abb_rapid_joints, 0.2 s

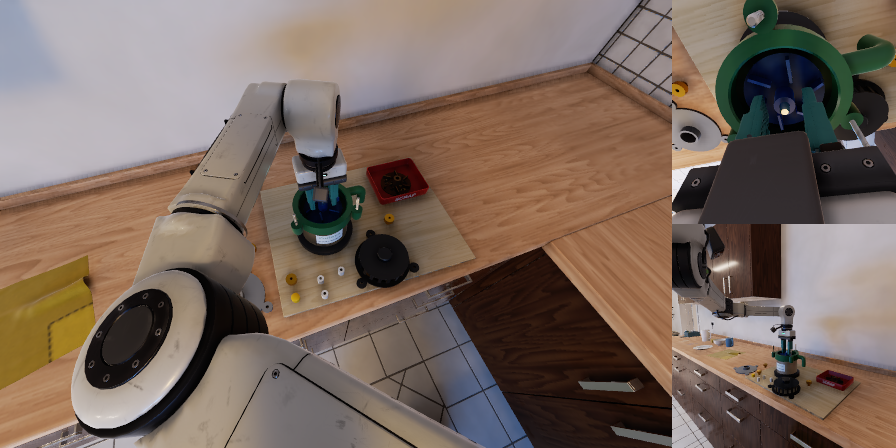R joints -58 74 90 81 -74 -88 -24, 843 125 148, 0 0 -100, 1 -100 0, 38. Torso joints 589. Base. Head -14 59. Camera 508 178 601, 50 -13 -86, -25 -97 0
MoveAbsJ [-57.7,74.1,89.6,80.8,-74.4,-87.8,-23.8], vmax, fine, tool0;
g_MoveTo 37.6;
Set_torso [589.3];
Set_base [0.0,0.0,0.0];
Set_head [-14.3,58.8];

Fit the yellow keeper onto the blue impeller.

MoveAbsJ [-57.9,74.5,89.2,81.3,-74.7,-88.3,-24.0], vmax, fine, tool0;
Set_base [0.0,0.1,0.0];
Set_head [-14.2,58.7];
